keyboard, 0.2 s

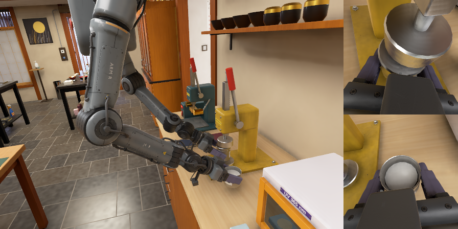R 202 541 683, 82 53 22, 27 0 -96, 67. L 206 551 867, 83 53 -19, -22 0 -97, 67. Base. Camera 618, -3 36 93, 100 8 0

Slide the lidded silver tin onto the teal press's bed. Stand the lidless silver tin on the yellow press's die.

R> a1 w9 q1 x11 L> a20 w25 q2 x11
